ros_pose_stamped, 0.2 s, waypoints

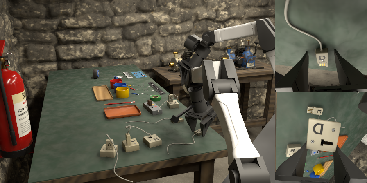R 509 -221 982, 41 38 -83, 31 80 52, 54. L 385 -93 834, -11 -32 -94, 96 -28 -2, 55. Camera -67 871 1357, 59 -74 -31, -79 -62 -3
right_pose: {position: {x: 0.5091, y: -0.2209, z: 0.9822}, orientation: {x: 0.210, y: 0.933, z: 0.239, w: 0.168}}
right_gripper: {position: 0.0543}
left_pose: {position: {x: 0.3848, y: -0.0926, z: 0.8340}, orientation: {x: 0.787, y: 0.592, z: -0.142, w: 0.095}}
left_gripper: {position: 0.0550}

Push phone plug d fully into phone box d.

right_gripper: {position: 0.0496}
left_pose: {position: {x: 0.3861, y: -0.0935, z: 0.8338}, orientation: {x: 0.788, y: 0.591, z: -0.141, w: 0.098}}
left_gripper: {position: 0.0347}
